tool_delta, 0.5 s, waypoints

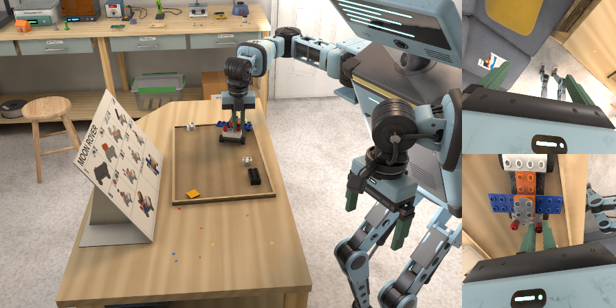R 14 721 1318, 0 100 -1, 100 0 3, 14. L 258 547 613, 0 100 0, -47 0 88, 110. Camera 1628, -1 54 84, 100 2 0

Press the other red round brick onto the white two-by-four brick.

R500500505500500500486 L500500500500500500500
